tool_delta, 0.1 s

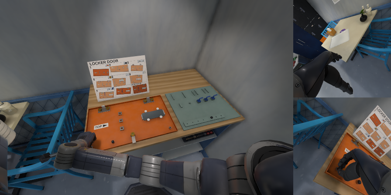R -312 622 223, 0 100 0, -26 0 97, 7, tips 14 36 123, 23 56 125, 6 58 125, -10 43 56, -22 42 50. L -605 445 -120, 0 100 0, 97 0 -25, 96, tips 15 12 123, 21 -106 124, 4 -106 125, -13 -107 122, -28 -104 102. Base. Camera 667, 0 73 68, 100 0 0

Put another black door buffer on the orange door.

R499501503500500500493t501512496i499494498m500494497r500499500l500500500 L500500500 B500500500
